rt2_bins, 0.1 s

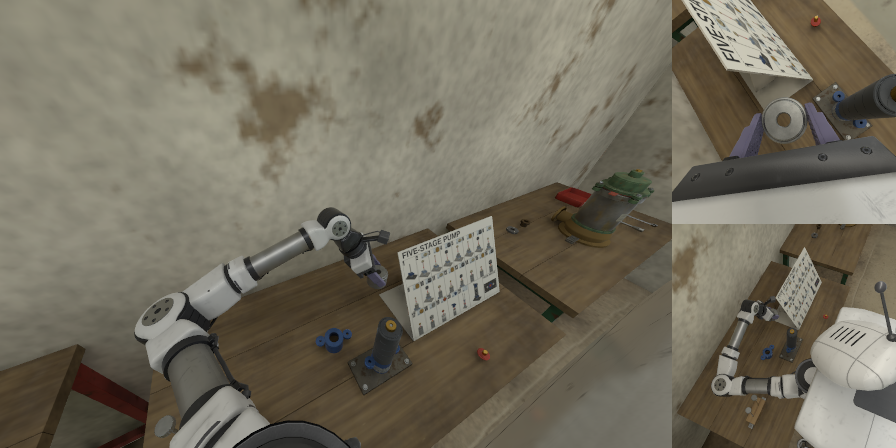R 571 -333 230, -23 -52 -82, -91 41 0, 57. Base. Camera 248 -38 735, 71 -35 -61, -44 -90 0

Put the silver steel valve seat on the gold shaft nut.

0 116 139 136 127 128 124 146 128 128 128
